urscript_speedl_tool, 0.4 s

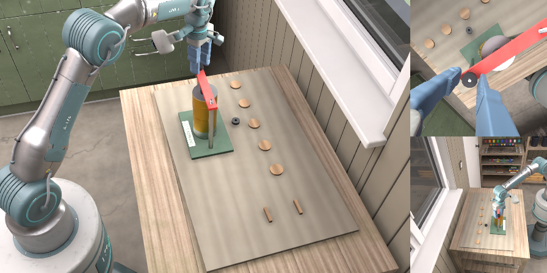R -30 925 1065, -4 100 -4, -59 -6 -81, 36. Base. Camera 1182, 0 77 64, 100 0 0

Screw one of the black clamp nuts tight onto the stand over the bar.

speedl(in_tool([0.030, -0.012, 0.001, 0.00, 0.14, -2.08]), a=5)
rq_move(153)
set_base([0.000, 0.000, 0.000])
